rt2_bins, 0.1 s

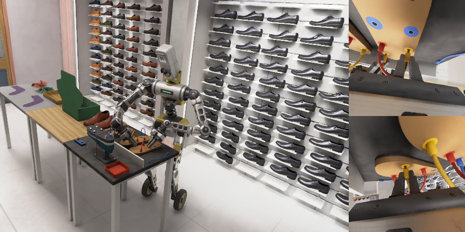R 469 -41 51, -26 66 -71, -94 -35 2, 11. L 426 55 52, 63 -31 -71, 42 91 -2, 12. Base. Camera 1879 913 944, -85 -39 -36, -45 89 10

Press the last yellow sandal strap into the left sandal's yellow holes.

0 128 128 126 128 128 128 254 128 128 126 128 128 128 255 128 128 128
